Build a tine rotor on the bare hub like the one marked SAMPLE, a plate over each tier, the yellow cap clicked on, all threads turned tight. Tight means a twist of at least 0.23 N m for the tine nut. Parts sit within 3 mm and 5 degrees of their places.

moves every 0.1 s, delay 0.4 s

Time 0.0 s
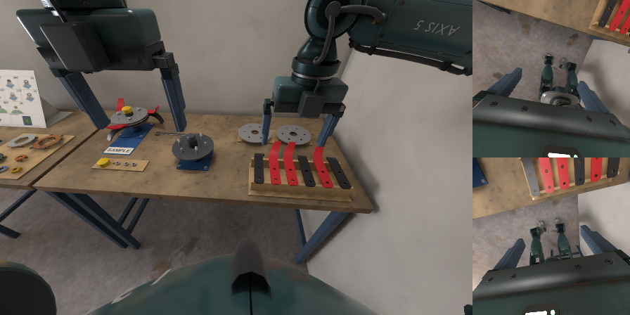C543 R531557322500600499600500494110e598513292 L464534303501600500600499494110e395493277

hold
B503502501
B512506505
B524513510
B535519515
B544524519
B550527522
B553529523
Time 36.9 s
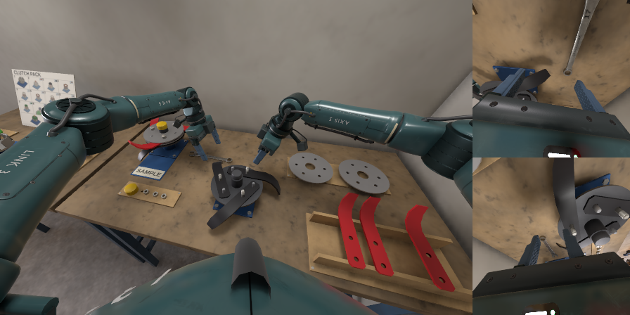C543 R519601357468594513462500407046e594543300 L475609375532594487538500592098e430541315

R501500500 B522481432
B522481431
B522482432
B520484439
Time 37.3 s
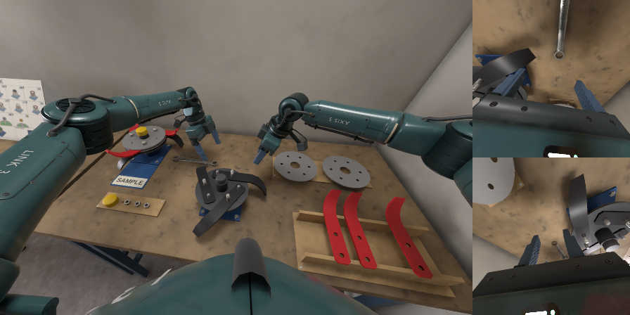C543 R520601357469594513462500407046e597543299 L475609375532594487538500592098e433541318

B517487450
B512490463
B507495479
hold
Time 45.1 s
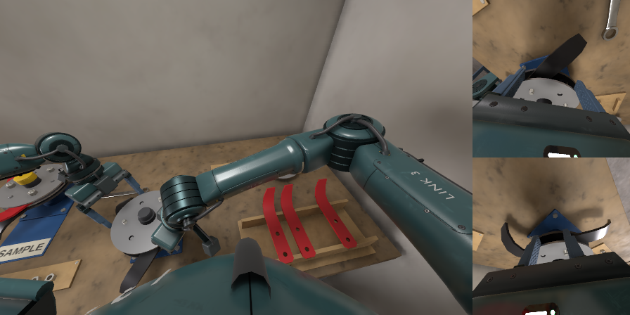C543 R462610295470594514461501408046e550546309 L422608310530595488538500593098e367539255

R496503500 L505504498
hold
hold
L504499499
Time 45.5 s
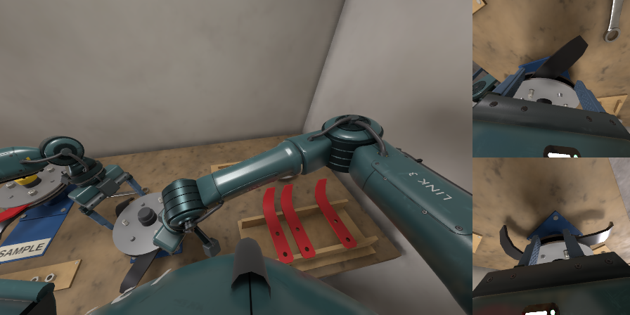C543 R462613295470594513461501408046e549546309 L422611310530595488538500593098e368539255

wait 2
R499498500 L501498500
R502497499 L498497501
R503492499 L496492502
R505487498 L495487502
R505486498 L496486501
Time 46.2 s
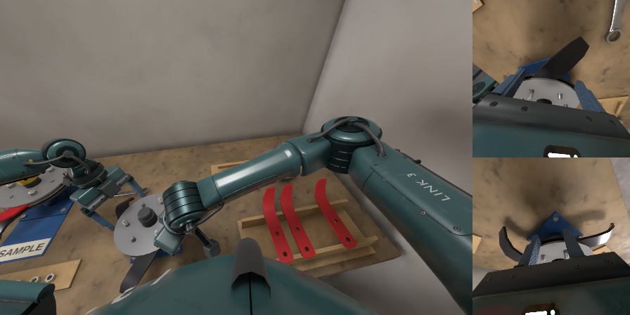C543 R462613295469594514461501408046e549547309 L422612310530595488538500593099e368539256

R506485498 L497485501
R510477496 L494478503
R514468494 L489470505
R516464494 L485465507
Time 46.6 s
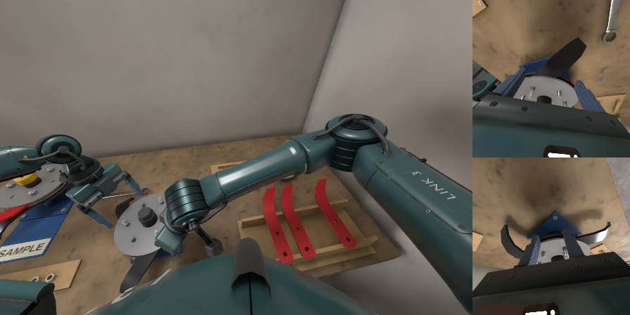C543 R463609294468594514462501408046e552544309 L420608311531594488538500593098e367539254

R515465494 L482467507
R512474495 L485475506
R507484497 L491485504
R503493499 L496493502
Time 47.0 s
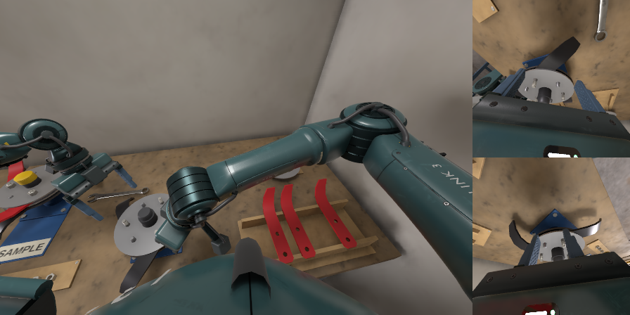C543 R468598292468594514462501408046e557537309 L416597312531594488538499593098e367538252

R501498500
hold
hold
hold
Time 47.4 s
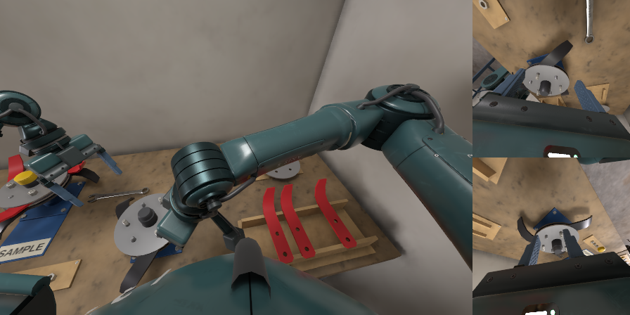C543 R473588290468594514462500408046e560533309 L411587315531594488538499593098e367538252

hold
R499500501 L500501500
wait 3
B499502502
B498507507
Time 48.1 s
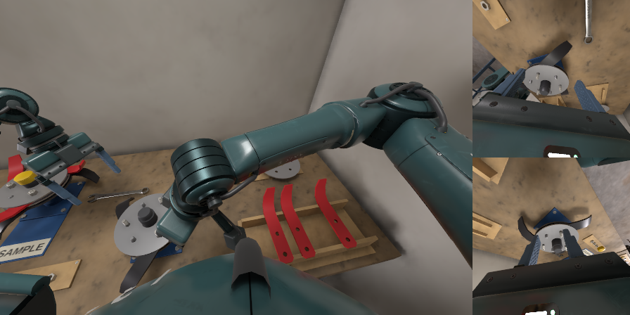C543 R472588290468594514462501408046e560533309 L411588315531594488538500593098e367538252

B496515514
L499501500 B493522520
B491528525
B491531529
B491531530
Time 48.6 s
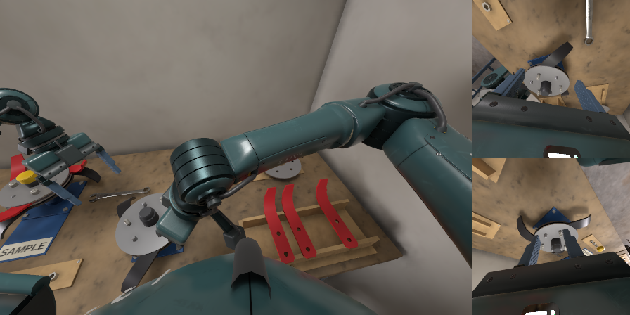C543 R472587290468594514462500408046e558533309 L411587314531594488538500593098e365538251

B491530528
B492526524
B493521520
B495514514
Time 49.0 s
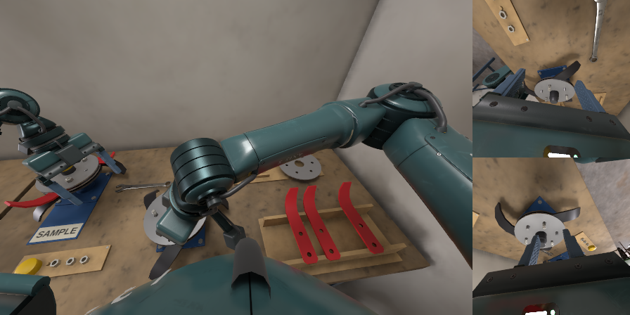C543 R472588290468594514462500408046e558533309 L411588315531594488538500593098e365538250

B498506506
hold
hold
hold
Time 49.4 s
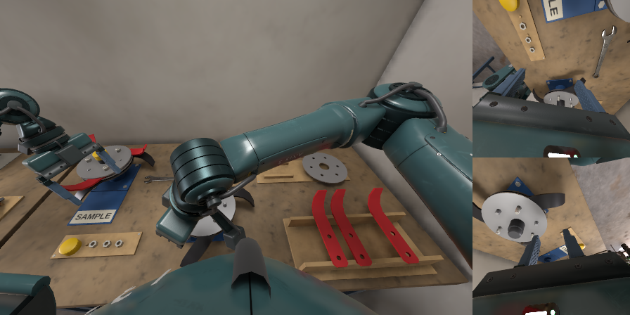C543 R473588290468594514462501408046e560533309 L411588315531594488538499593098e367538252

L499500500
hold
hold
R506500500500496499500
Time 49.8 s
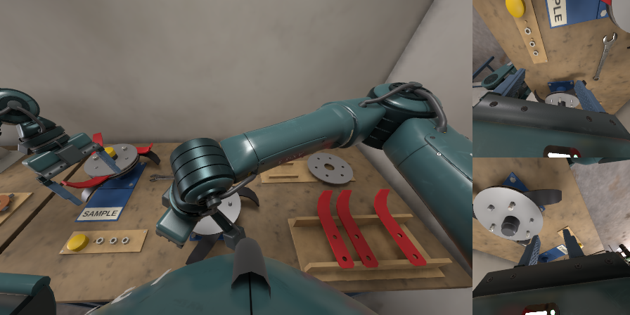C543 R472588290468594514462501408046e560533309 L411588315531594488538500593098e367538252

R513500500500492499500
R526500500499484498500
R538501500499477496500
R547502501500472495500
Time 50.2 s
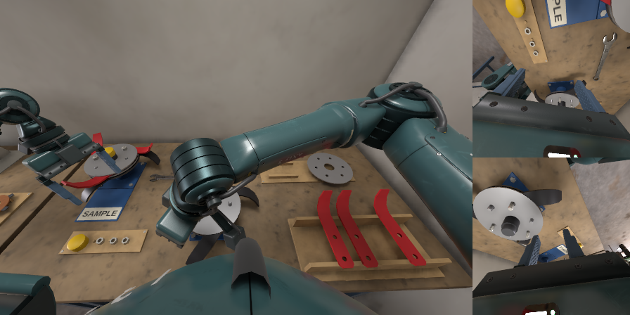C543 R473588290468594514462501407046e561533309 L411588315531594488538500593098e367538252

R551504501500469494500
R553507501500467493500
R553509502501467494500
R553513503502468494500
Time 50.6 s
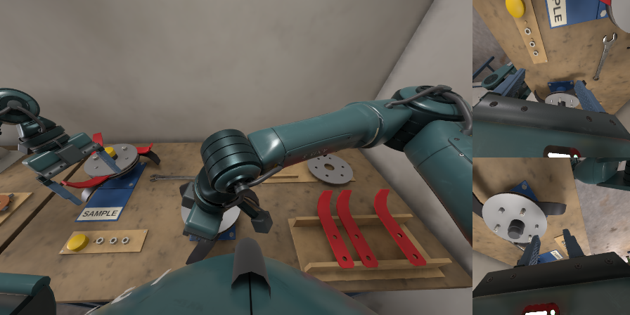C543 R486588290470595504489501401046e578534307 L411588315531594488538500593098e367538252

R554516503503467494500
R553519503504467494500e537505475
R553521504504467495500e535504472
R554522504505467495500e534505469
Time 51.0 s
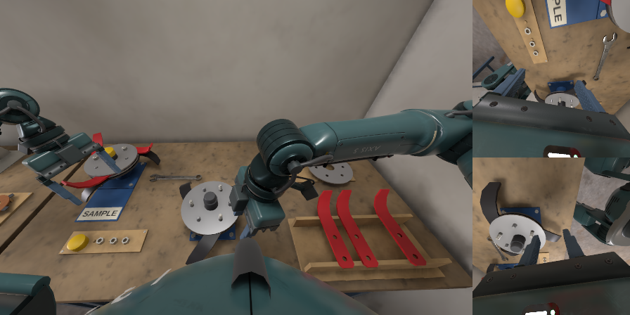C543 R509591291479597492536501407046e598537298 L411588315531594488538500593098e367538252

R553521504505468496500e532506466 Le500501500
R553519504506467496500e532503461
R552517505506468497500
R548514505505470498500
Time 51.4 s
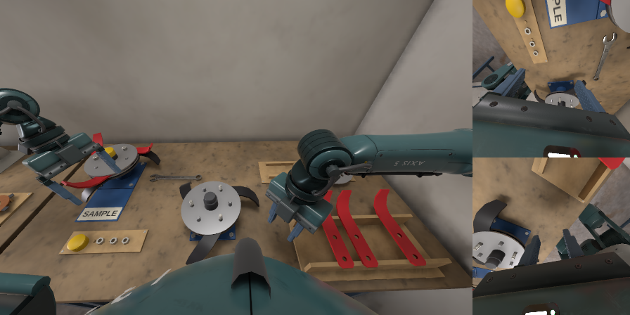C543 R532599293490599490576501435046e613540286 L411587315531594488538500593098e367538252

R541510504505474498500
R530507503504480498500
R518504502502488499500
R508502502501494500500
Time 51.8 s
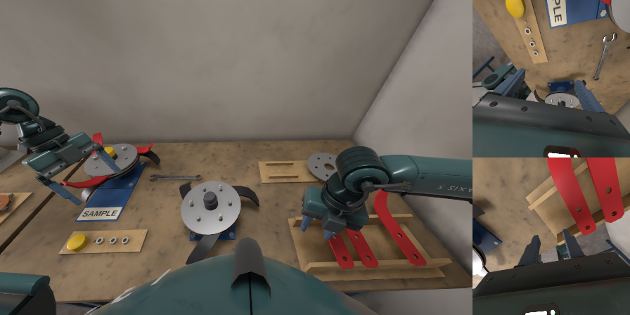C543 R555607295498600496597501477046e626541268 L411587315531594488538500593098e367538252

hold
R500500500
hold
R500501500
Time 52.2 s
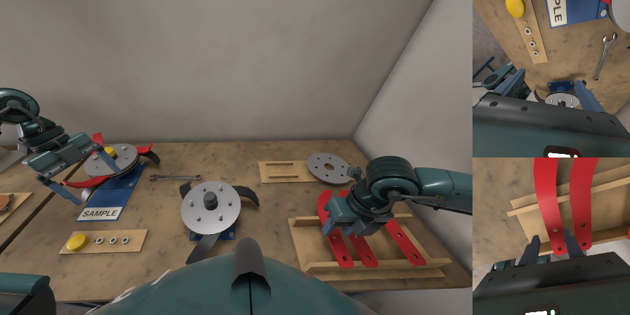C543 R566610296500600500600500502046e630542258 L411588315531594488538500593098e367538252

R501508501
R503516502500501499500
R502517501
R501514500500500500500
R500508500
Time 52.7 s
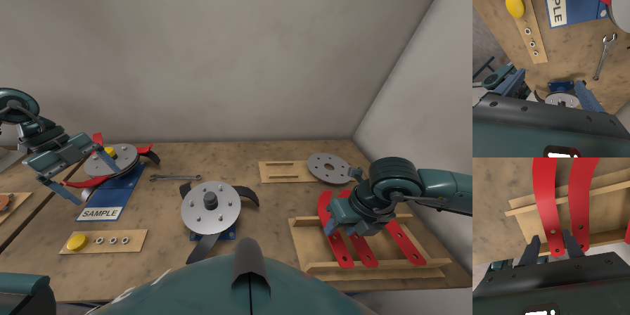C543 R567612296500600500600500503046e630542258 L411587315531594488538500593098e367538252

hold
hold
R500500500
R500500500500500500460
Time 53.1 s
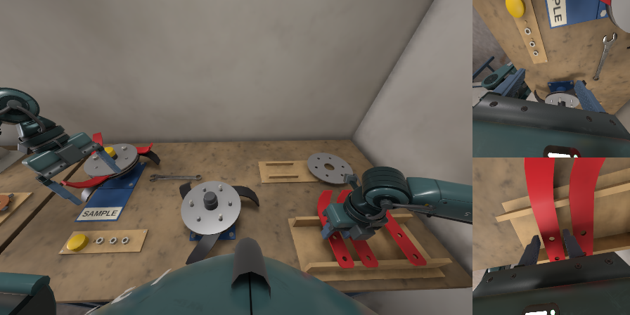C543 R567617296500600500600500503046e630544259 L411587315531594488538500593098e367538252

R500500500500500500460
R500500500500500500460
R500500500500500500464
R500499500
R498493501
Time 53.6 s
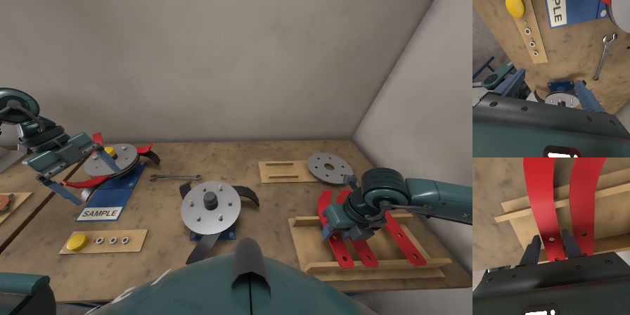C543 R567618296500600500600500503036e630544259 L411587315531594488538500593098e367538252

R495484501500499500500
R483469503500497500500
R470457506500495500500e488484530
R456455509501493500500e476480545
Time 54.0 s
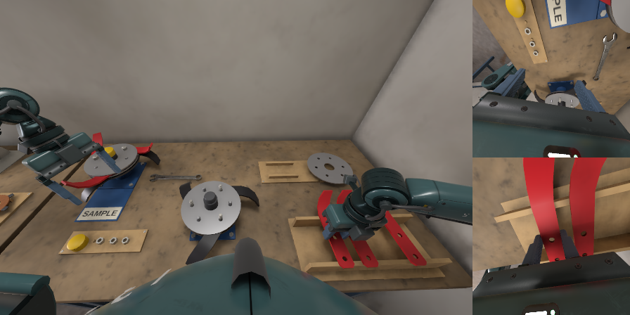C543 R567617296500600500600500503036e630544259 L411587315531594488538500593098e367538252

R445460511501492500500e464481556
R441474511500491500500e456486557
R439486511500491500500e449491554
R440495511500491501500e446496546
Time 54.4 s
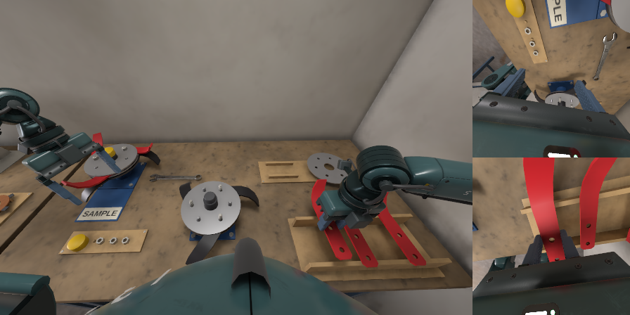C543 R555601299500600500600500510036e624538271 L411588315531594488538500593098e367538252

R440499512500491501500e445499539
R439500512501491501500e443501533
R438500512501491501500e442500527
R439500512501491501500
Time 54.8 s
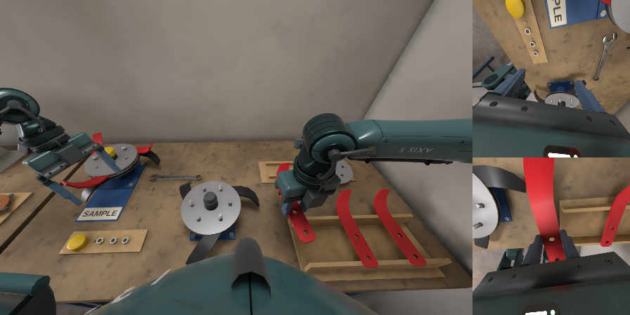C543 R529594303501600500597499523036e603534295 L411588315531594488538500593098e367538252

R439500513500491501500
R440500513500491501500
R441500513501491501500
R444500512501492501500
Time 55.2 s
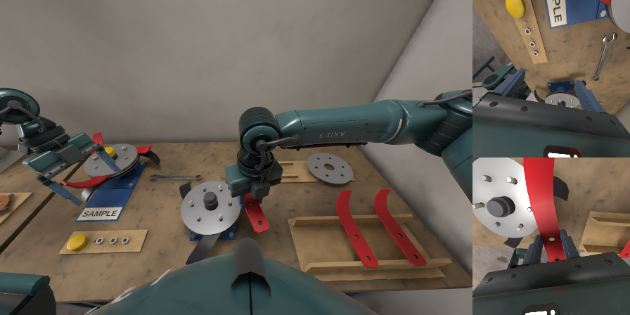C543 R503594308501600500593499536036e577534307 L411588315531594488538500593098e367538252

R451500510501493501500
R466500508501495501500
R480502506501497501500
R492510505
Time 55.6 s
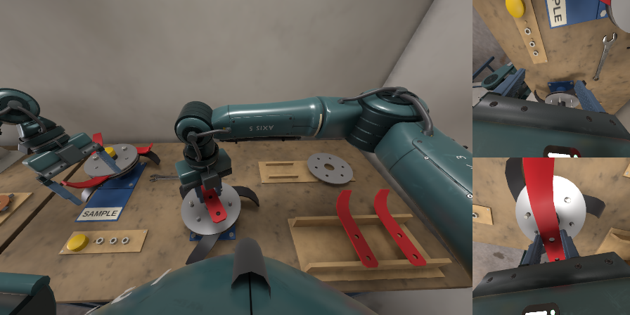C543 R477594313501600499588500548036e551535309 L411588315531594488538500593098e367538252

R498517502
R501517501
R501512501
R500507501
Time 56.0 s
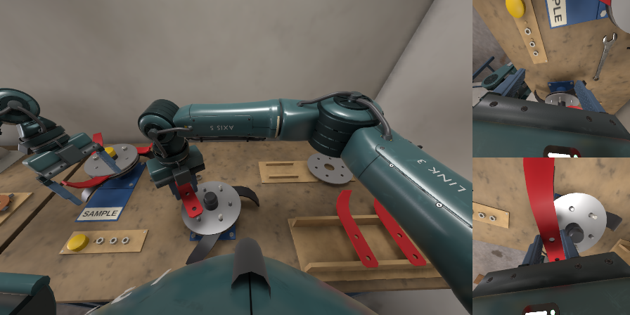C543 R466596315500600500585500552036e541537308 L411588315531594488538500593098e367538252

R500503500
R500501500
hold
R500499500501499500500
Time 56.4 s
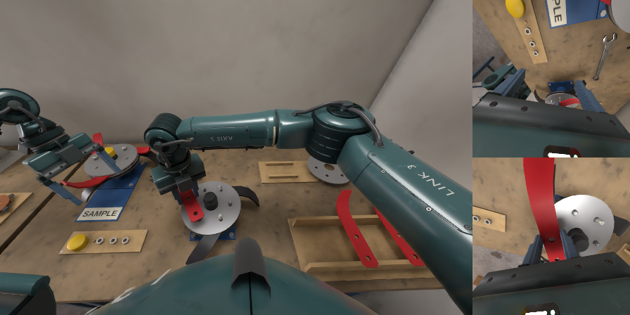C543 R466601315500600500585500552036e541540308 L411588315531594488538500593098e367538252

hold
hold
R501500502
R502500503500501500500
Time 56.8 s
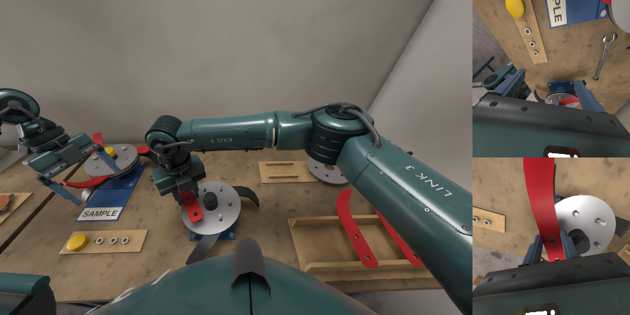C543 R466602315500600500585500553036e541540308 L411588315531594488538500593098e367538252

R502502502
R501504500
R500505500
R500504500
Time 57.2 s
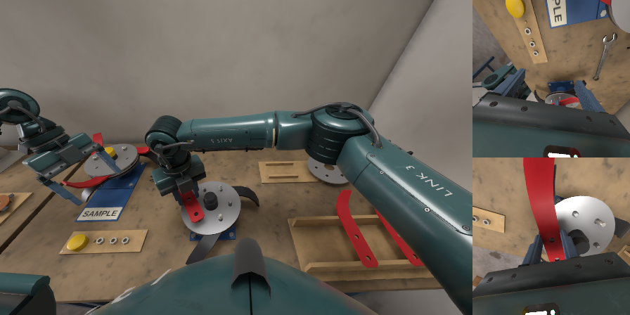C543 R467602316500600500585500553036e541540308 L411588315531594488538500593098e367538252

R500504500
R500504500
R500505500
R500505500
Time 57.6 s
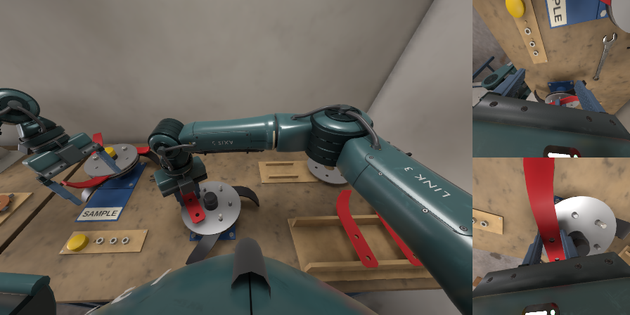C543 R467604316500600500585500552036e541541308 L411588315531594488538500593098e367538252

R500504500
R500504500
R500504500
R500504500
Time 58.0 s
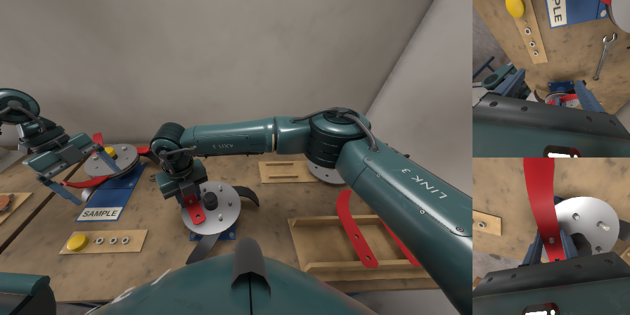C543 R467607316500600500585500552036e541542308 L411588315531594488538500593098e367538252

R500502500
hold
hold
hold
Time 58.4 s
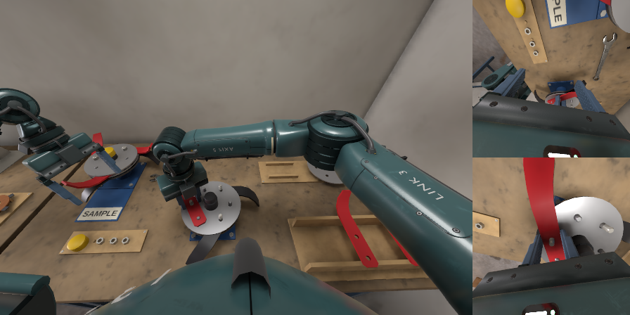C543 R467609316500600500585500552036e541544307 L411588315531594488538500593098e367538252

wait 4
R500500500500500500510
hold
hold
hold
R500496500
R500490500
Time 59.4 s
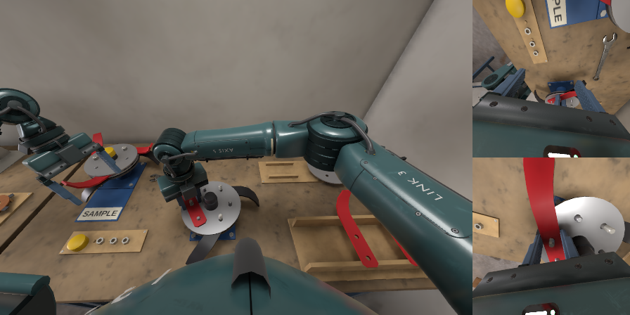C543 R467609316500600500585500552044e541544307 L411588315531594488538500593098e367538252

R501480500
R501469500
R503466499
R508473499500501500500
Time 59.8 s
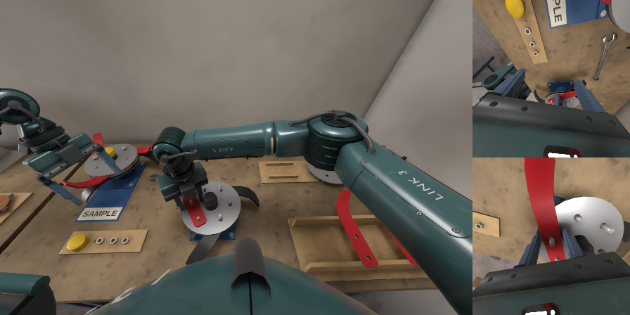C543 R467607316500600500585500552046e541543308 L411588315531594488538500593098e367538252

R518484497500502500500
R532493495500504500500
R544498493500506500500
R554500491499507500500
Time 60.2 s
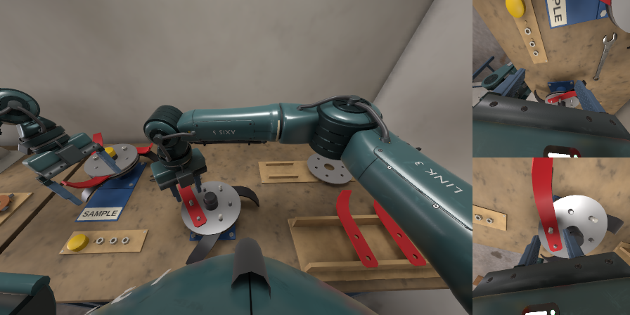C543 R469595316500600500586500552046e543536308 L411588315531594488538500593098e367538252

R557501490499507500500
R558501490500508499500
R559501490500508499500
R559502490499508499500
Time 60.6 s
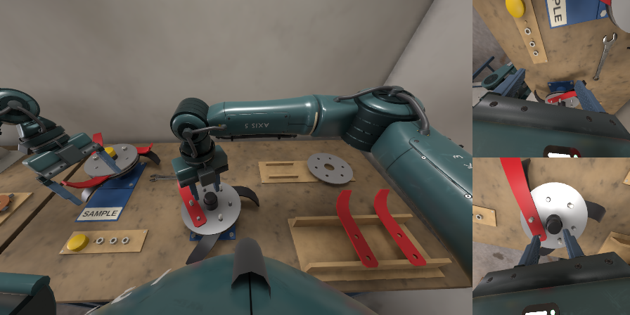C543 R487593313500600500589500545046e562534309 L411588315531594488538500593098e367538252

R559505490499508500500
R559508490500508500500e557501469
R559511490500507499500
R560513490499507499500
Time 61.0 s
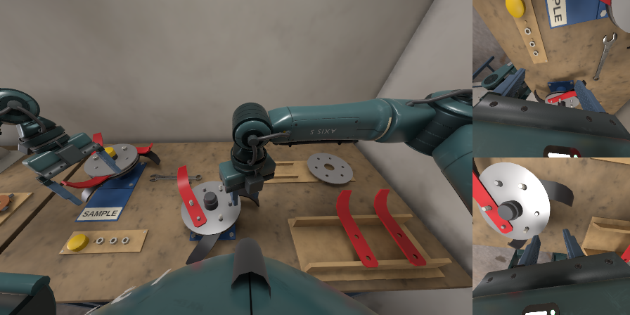C543 R512593309500600500594500534046e587534303 L411588315531594488538500593098e367538252

R558516491500508499500
R558519490500508499500
R559520490500508500500
R559518490500508500500e533504440
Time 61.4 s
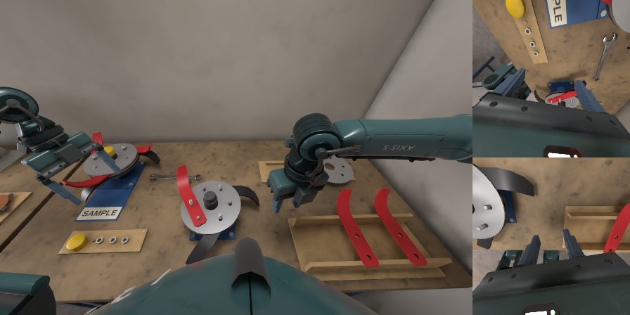C543 R538597304500600500597500523046e611536288 L411587315531594488538500593098e367538252

R556515491500507499500
R552512492500506499500
R541509494500505499500
R528505496500504499500
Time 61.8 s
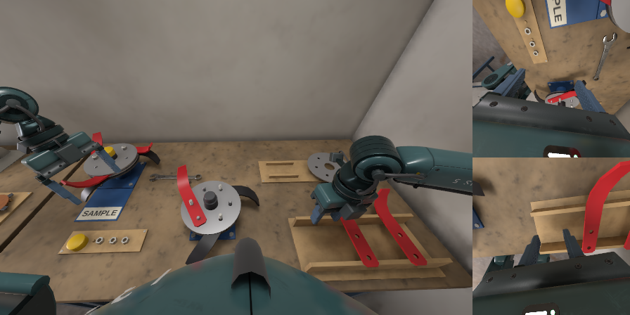C543 R563605300499600500599501511046e628540263 L411587315531594488538500593098e367538252

R514502498
R505501499500501500500
R501500500
hold
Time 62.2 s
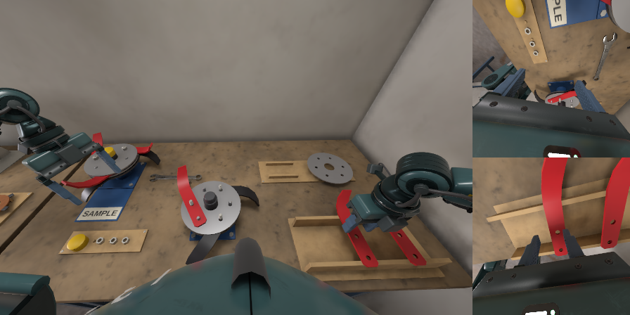C543 R581609297500600500600500504046e634541245 L411587315531594488538500593098e367538252

hold
R499510500
R499519500
R500520500
R500515500
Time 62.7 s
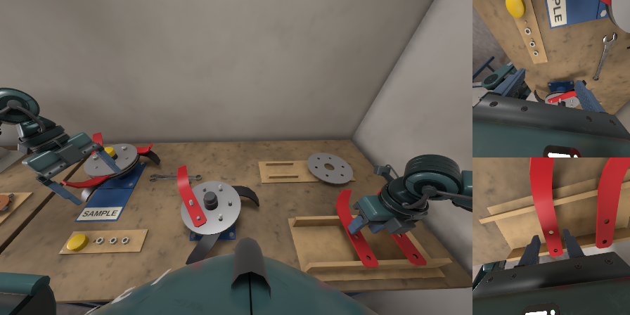C543 R583609297500600500600500503046e634541244 L411587315531594488538500593098e367538252

R500508500
hold
hold
R500500500500500500460
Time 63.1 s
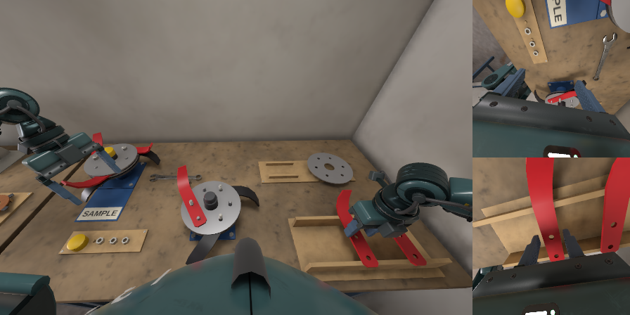C543 R582616297500600500600500503046e634542245 L411587315531594488538500593098e367538252

R500500500500500500460
R500500500500500500461
hold
R500499500
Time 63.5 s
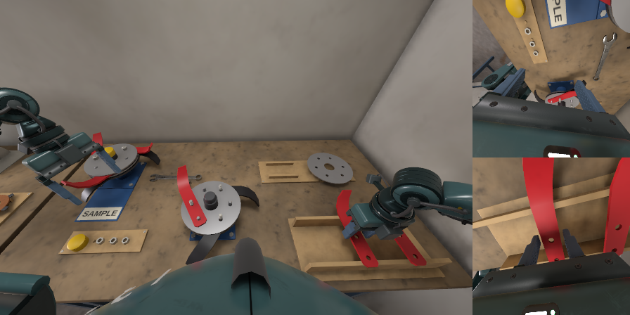C543 R583618297500600500600500503044e634542245 L411587315531594488538500593098e367538252

R500493500
R499484500
R494471502500503500500
R486459505500507500500
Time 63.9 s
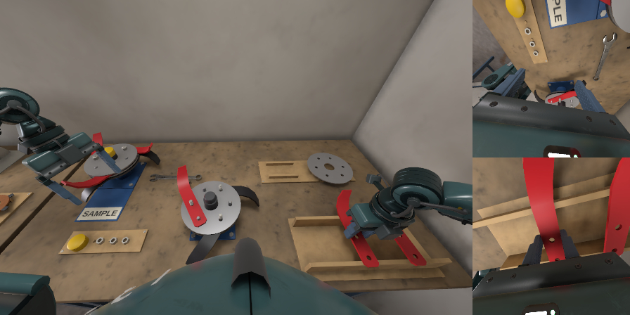C543 R582618297500600500600500503036e634542245 L411587315531594488538500593098e367538252

R473454510500513500500
R461457514500518500500e488486543
R451468517500523500500e480484556
R445480519500526500500e473487561
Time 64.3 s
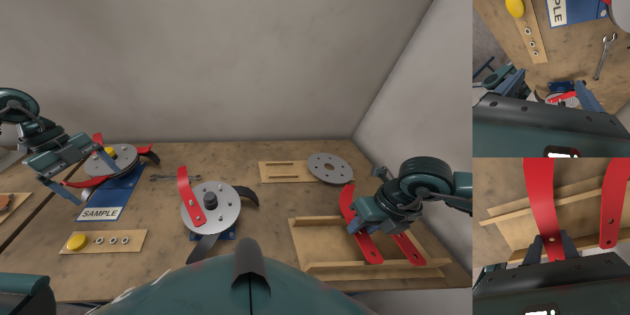C543 R580606298500600500600500498036e634541247 L411587315531594488538500593098e367538252

R443491520500527501500e465491560
R442497520501528501500e462494555
R443500519501528501500e456494550
R444500520500528501500
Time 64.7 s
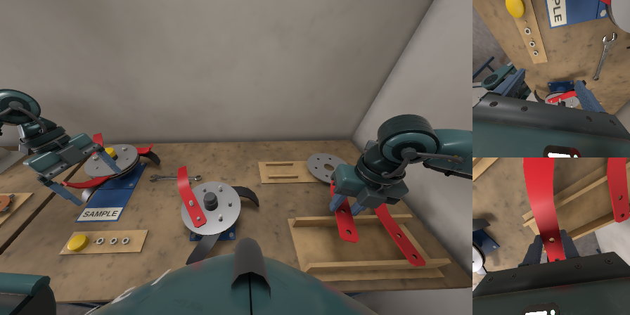C543 R560592304501600499594499466036e625535269 L411588315531594488538500593098e367538252

R443499520500528501500
R443499520500527500500
R444499520501527500500
R444499520501527500500
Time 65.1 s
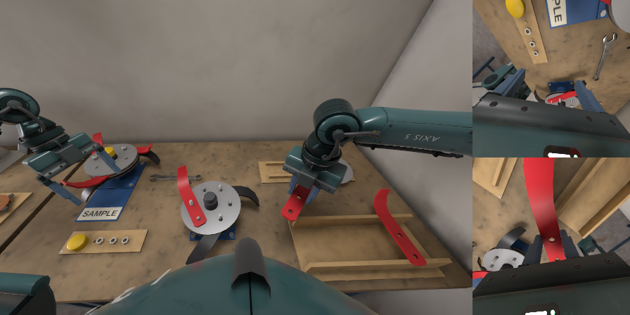C543 R535591313500600499571499430036e606532292 L411587315531594488538500593098e367538252

R445500519501527501500
R448500518500526501500
R458501516500521500500
R469504512500515500500
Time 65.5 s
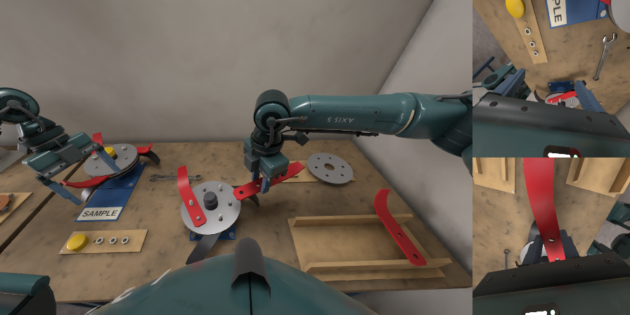C543 R510591322501600499538499407036e583532305 L411587315531594488538500593098e367538252

R483514507501509500500
R495522503501504500500
R500520502
R500513501
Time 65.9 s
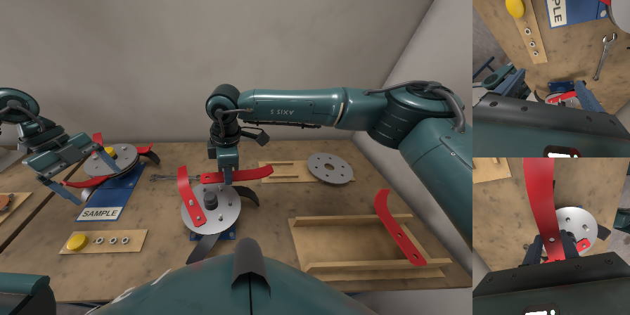C543 R491592328500600499507499400036e563533309 L411587315531594488538500593098e367538252

R500507500
R500504500
hold
hold
